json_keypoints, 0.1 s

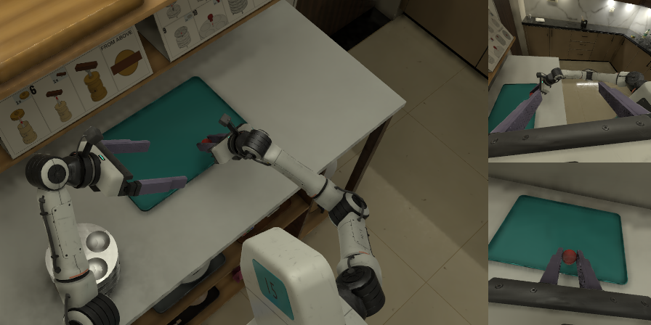R 667 -346 866, 67 3 -74, 5 -100 0, 30. L 497 -48 1280, -20 -84 -50, -96 7 27, 128. Base. Camera -70 395 2466, 33 -41 -85, -68 -73 10
{"right": {"points": [586.5, -349.5, 955.6, 665.3, -320.9, 866.2, 667.8, -370.8, 866.3]}, "left": {"points": [521.1, 52.8, 1340.1, 425.4, -42.3, 1299.2, 567.6, -53.3, 1259.8]}, "base": [0.0, 0.0, 0.000]}

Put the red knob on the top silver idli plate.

{"right": {"points": [579.8, -301.6, 968.6, 658.5, -283.9, 879.2, 660.5, -303.8, 879.3]}, "left": {"points": [521.1, 52.9, 1340.1, 425.5, -42.3, 1299.2, 567.8, -53.2, 1259.9]}, "base": [0.2, 0.1, 0.000]}
